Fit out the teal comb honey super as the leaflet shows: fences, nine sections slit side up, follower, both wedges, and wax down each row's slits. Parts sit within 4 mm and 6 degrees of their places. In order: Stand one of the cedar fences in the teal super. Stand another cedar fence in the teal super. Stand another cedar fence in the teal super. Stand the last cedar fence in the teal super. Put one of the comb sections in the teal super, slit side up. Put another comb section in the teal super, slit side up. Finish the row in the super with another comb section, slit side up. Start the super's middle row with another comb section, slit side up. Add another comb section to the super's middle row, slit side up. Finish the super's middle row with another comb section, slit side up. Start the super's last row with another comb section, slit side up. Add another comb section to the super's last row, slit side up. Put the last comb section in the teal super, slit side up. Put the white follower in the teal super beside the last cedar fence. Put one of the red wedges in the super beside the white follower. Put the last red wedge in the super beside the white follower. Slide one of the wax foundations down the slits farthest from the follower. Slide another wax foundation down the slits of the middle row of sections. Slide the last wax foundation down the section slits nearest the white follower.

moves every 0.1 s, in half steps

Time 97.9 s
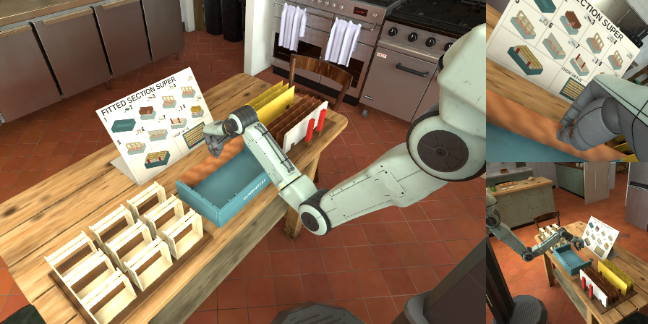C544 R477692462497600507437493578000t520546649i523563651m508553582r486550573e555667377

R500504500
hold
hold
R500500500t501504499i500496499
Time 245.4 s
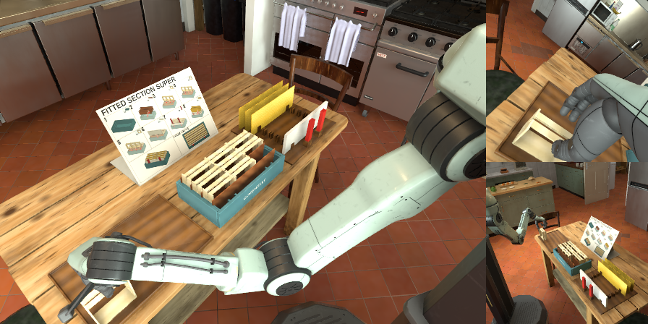C544 R418681334499600502424498565044t519524649i531587650m508588650r487548579e523656332

hold
R500512500500498500500
R500522500
R500526500
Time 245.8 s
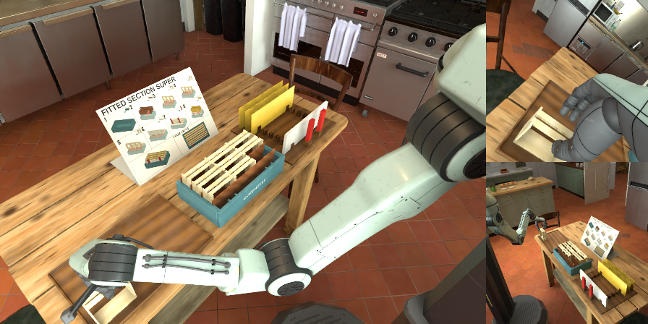C544 R418682334499600502423498564044t519524649i531587650m508588650r487548579e524657333

R500522500
R502518501
R502512501
hold
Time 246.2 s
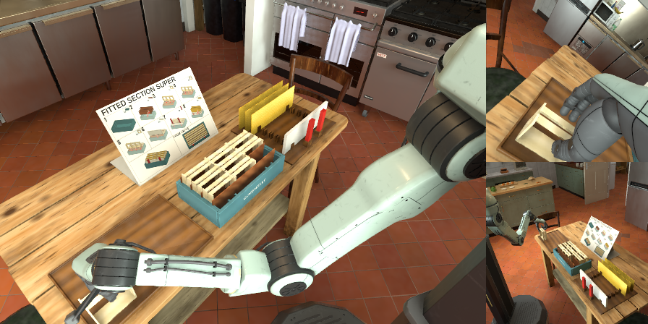C544 R418687334498600502423498564044t519524649i531587650m508588650r487548579e525658333

hold
hold
R500500500t500505500i499495500m500495500
Rt500506500i499494500m500494500
Rt500506500i500494500m500494500
